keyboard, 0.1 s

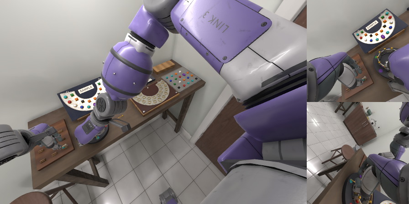R -241 465 187, -25 93 28, -75 0 -66, 4, tips 17 33 106, 18 61 108, 6 44 74, -10 40 66. L -357 441 151, 6 100 -7, 62 -9 -78, 15, tips 15 -32 124, 24 -62 126, 6 -62 125, -10 -40 66. Base. Head -34 52. Camera 509, 0 79 62, 100 0 0

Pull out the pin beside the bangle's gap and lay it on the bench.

R> a1 f6 w1
